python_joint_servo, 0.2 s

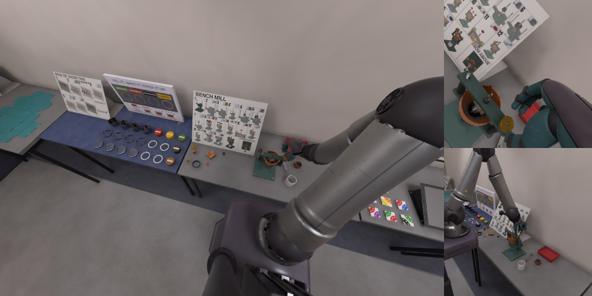R joints 23 30 2 126 -76 -24 39, 457 -58 1034, 0 0 -100, 94 35 0, 36, tips 14 21 124, 24 72 126, 6 73 126, -10 40 66, -21 39 60. Torso joints 845. Base. Camera 8 171 1715, 50 14 -85, 26 -97 0
arm.servo_j([0.393, 0.527, 0.031, 2.207, -1.328, -0.411, 0.684])
arm.gripper.move(0.036)
arm.move_thumb(0.014, 0.021, 0.124)
arm.move_index(0.024, 0.072, 0.126)
arm.move_middle(0.006, 0.073, 0.126)
arm.move_ring(-0.010, 0.040, 0.066)
arm.move_little(-0.021, 0.039, 0.060)
torso.move(0.845)
base.move(0.000, 0.000, 0.000)

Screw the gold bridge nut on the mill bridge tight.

arm.servo_j([0.433, 0.557, 0.025, 2.142, -1.668, -0.521, 0.788])
arm.gripper.move(0.037)
arm.move_thumb(0.015, 0.021, 0.124)
arm.move_index(0.023, 0.072, 0.126)
arm.move_little(-0.022, 0.039, 0.059)
